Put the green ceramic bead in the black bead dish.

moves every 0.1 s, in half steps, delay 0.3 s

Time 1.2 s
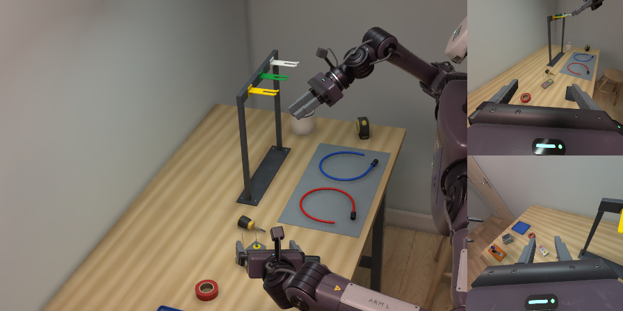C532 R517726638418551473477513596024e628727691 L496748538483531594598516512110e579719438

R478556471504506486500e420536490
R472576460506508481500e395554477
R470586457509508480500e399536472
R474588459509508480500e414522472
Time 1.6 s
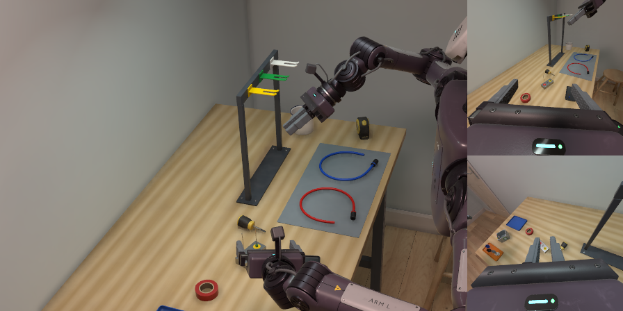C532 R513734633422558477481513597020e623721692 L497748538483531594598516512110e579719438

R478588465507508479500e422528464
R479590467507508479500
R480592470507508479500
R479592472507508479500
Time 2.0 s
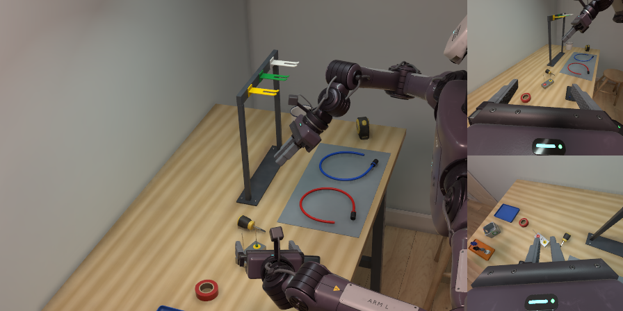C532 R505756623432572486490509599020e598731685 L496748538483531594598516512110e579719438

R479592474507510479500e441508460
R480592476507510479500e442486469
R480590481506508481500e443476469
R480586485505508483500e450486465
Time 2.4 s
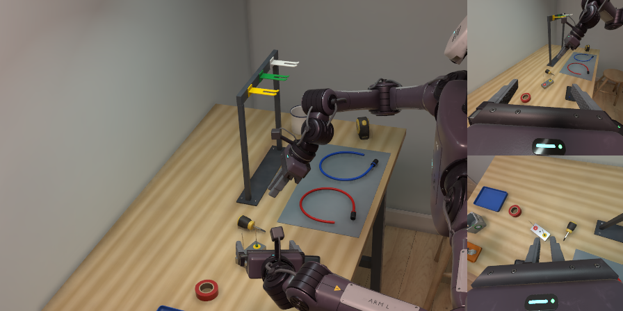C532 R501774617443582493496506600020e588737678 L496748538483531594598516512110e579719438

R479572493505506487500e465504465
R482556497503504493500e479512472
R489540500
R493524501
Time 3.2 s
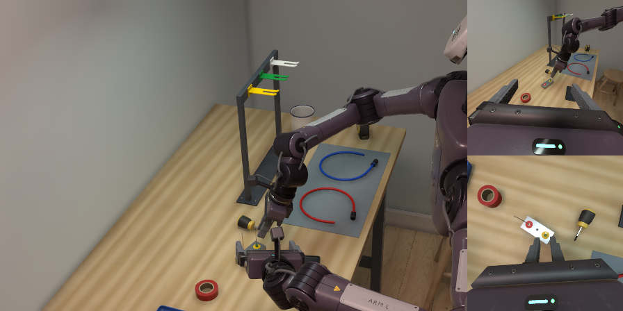C532 R492802613457590502505500600020e573736667 L496748538483531594598516512110e579719438

hold
hold
hold
R504496502
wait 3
R497510501
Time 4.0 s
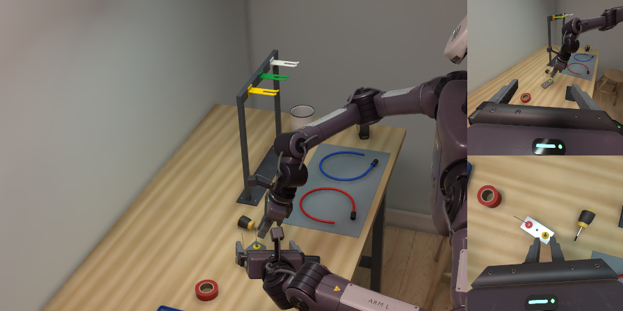C532 R492802613457590502505500600020e573736667 L496748538483531594598516512110e579719438

R491522501498500499500
R487532501
R486534503
R488532502500498500500
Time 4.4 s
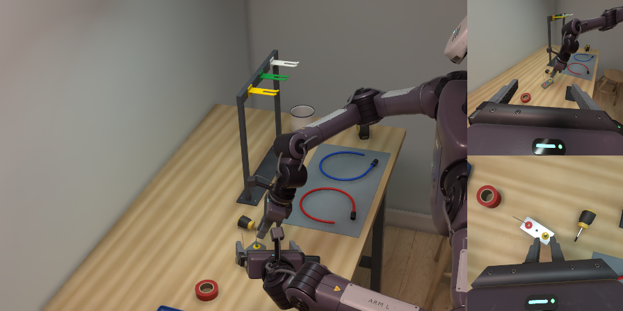C532 R491804613457590502505500600020e573736667 L496748538483531594598516512110e579719438

R491524501
R495514502
R497508501
hold
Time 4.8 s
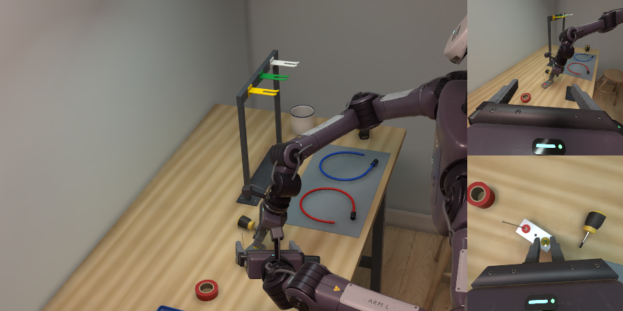C532 R488812613458591501504500600020e572739664 L496748538483531594598516512110e579719438

R502500501
R503498503500500500480
hold
R502498501
hold
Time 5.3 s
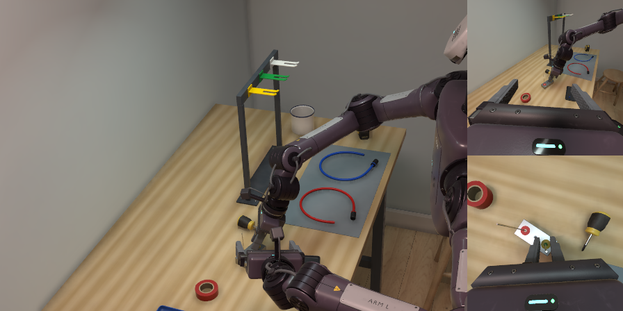C532 R487813613458591501504500600020e572739664 L496748538483531594598516512110e579719438

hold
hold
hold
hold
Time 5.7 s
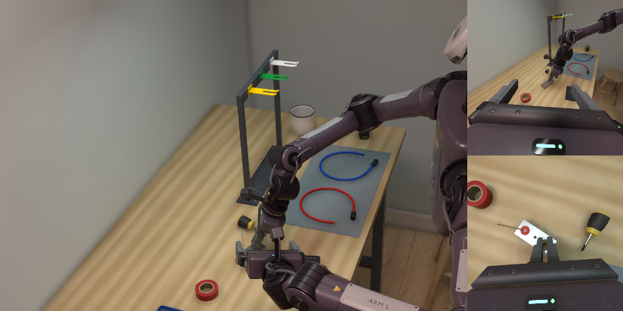C532 R487813613458591501504500600007e572739663 L496748538483531594598516512110e579719438

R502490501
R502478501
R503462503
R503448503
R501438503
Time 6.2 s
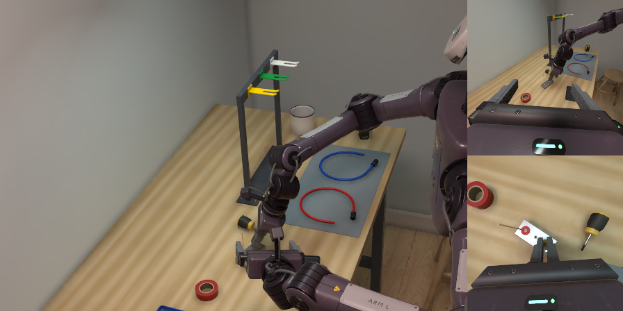C532 R487811613458591501504500600007e572738664 L496748538483531594598516512110e579719438

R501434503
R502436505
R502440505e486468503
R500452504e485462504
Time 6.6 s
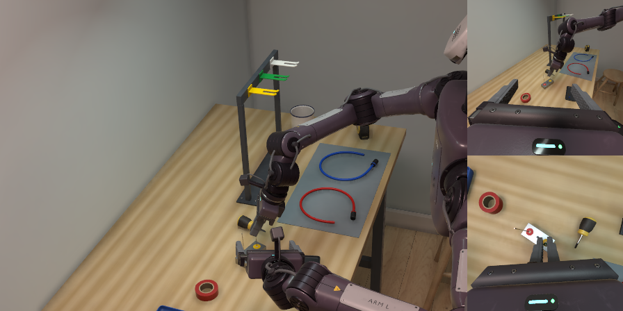C532 R487798613458591501504500600008e570734665 L496748538483531594598516512110e579719438

R501466503e486464503
R504482502e493480501
hold
hold
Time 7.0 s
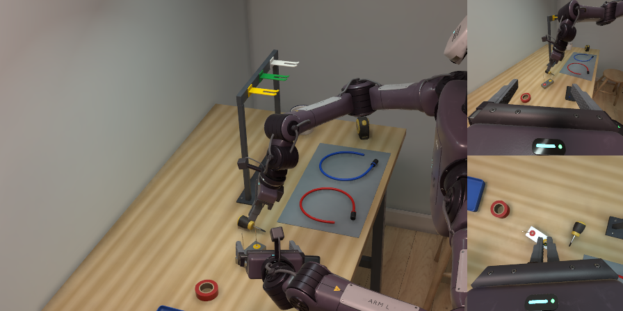C532 R487787614458591501504500600007e568727666 L496748538483531594598516512110e579719438

hold
R517498492e497490501
R536498483500498500500e498478506
R559498469501494498500e498468510
R578502459500492496500e498462510
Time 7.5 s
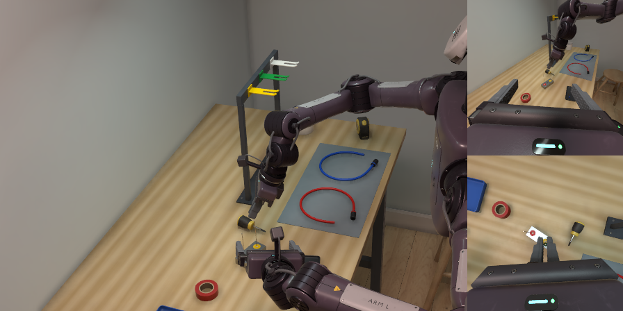C532 R487787614458591501504500600007e568725667 L496748538483531594598516512110e579719438

R587514454499492497500e498466506
R586530456499492497500e496474500
R577548463500492496500e493492495
R563562468500492496500e495514491
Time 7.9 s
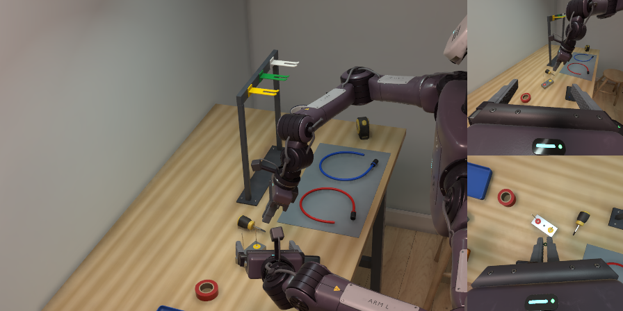C532 R501787606459591500499500600007e568717669 L496748538483531594598516512110e579719438

R545568476499494497500e499532491
R530568485501494498500e507548494
R520562493
R512554497500498500500
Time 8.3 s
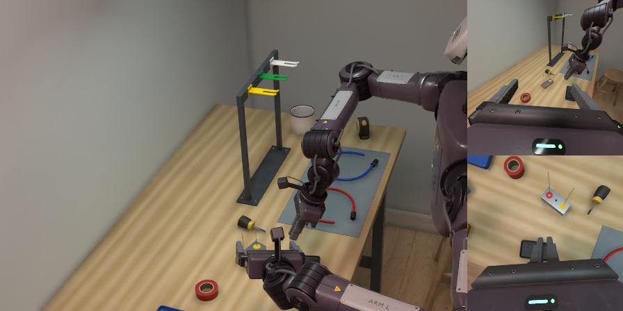C532 R516799598461592497494500600007e567719668 L496748538483531594598516512110e579719438

R507544499
R503532499
R502522501
R502514501
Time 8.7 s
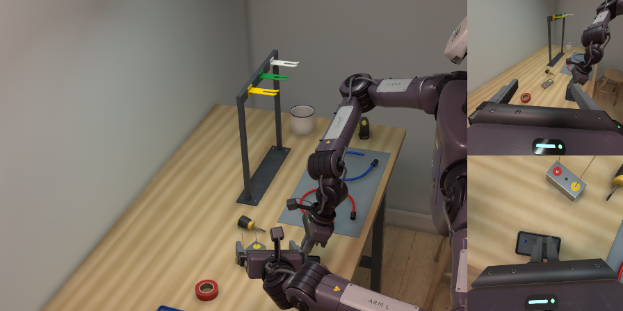C532 R520813596462593497491500600007e568727667 L496748538483531594598516512110e579719438

hold
hold
hold
R501498503500500500510
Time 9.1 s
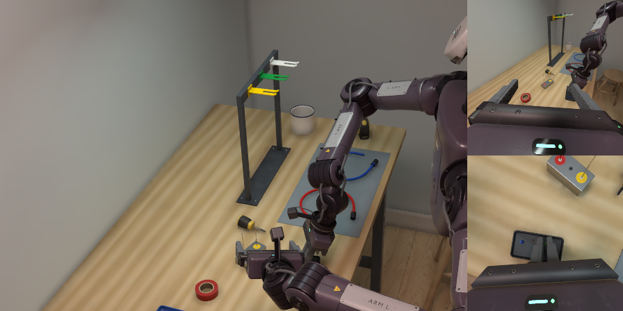C532 R520817596462593497491500600007e569729666 L496748538483531594598516512110e579719438

R501500503500500500507
hold
hold
R504496502
R504490502
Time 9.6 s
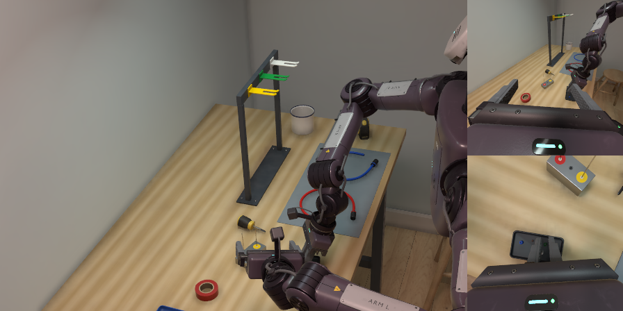C532 R520817596462593497491500600017e569729666 L496748538483531594598516512110e579719438

R502480501499500502536
R506464501
R512450503
R521436502
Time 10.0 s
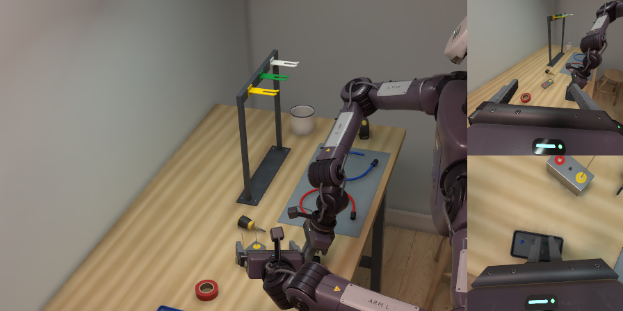C532 R520815596462592497491500600014e569728667 L496748538483531594598516512110e579719438

R531428504
R537430505e495458511
R540436504e489440506
R533454503501500498500e488444502
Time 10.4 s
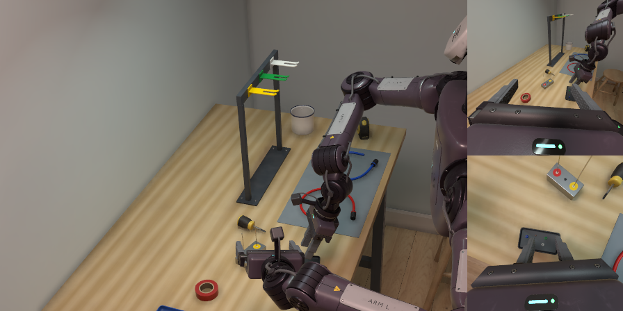C532 R524802596462592496491500600050e569723669 L496748538483531594598516512110e579719438

R523472503e492458499
R512486503e496476500
hold
hold
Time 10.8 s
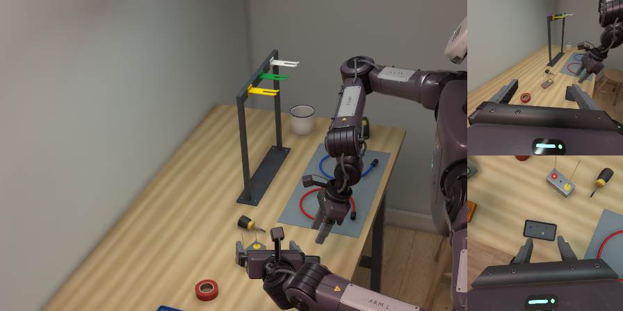C532 R531792597462592497491500600050e568712670 L496748538483531594598516512110e579719438

hold
hold
hold
hold
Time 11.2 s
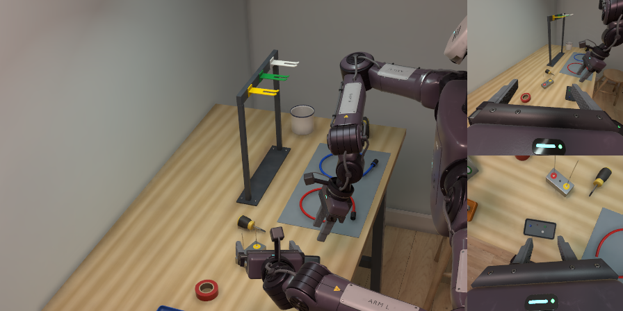C532 R531791597462593497491500600050e567710670 L496748538483531594598516512110e579719438

hold
hold
hold
hold
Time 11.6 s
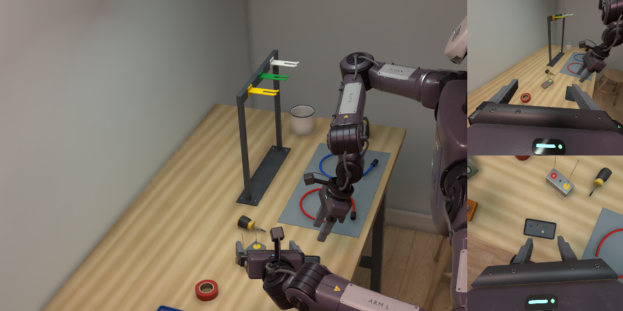C532 R531791597462593497491500600050e567710670 L496748538483531594598516512110e579719438

hold
hold
hold
hold
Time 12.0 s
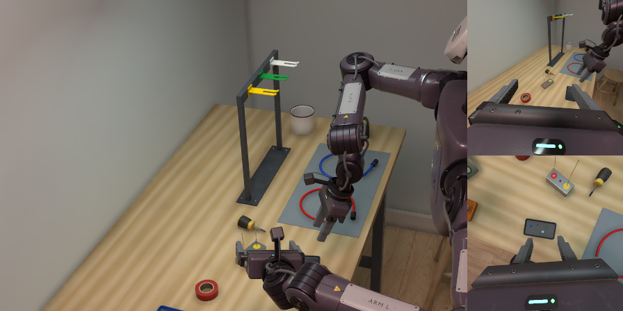C532 R531791597462593497491500600050e567710670 L496748538483531594598516512110e579719438

done
